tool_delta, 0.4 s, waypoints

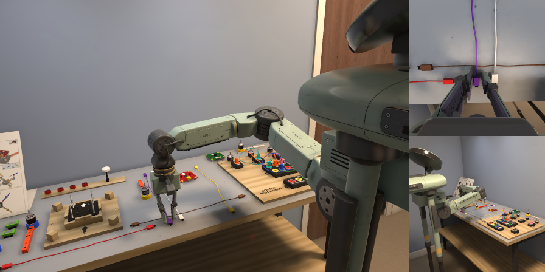R -139 516 775, 0 100 0, 94 0 34, 19. Base. Camera 539, -1 31 95, 100 5 0

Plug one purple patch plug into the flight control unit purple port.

R500500502500500500491 B500500500
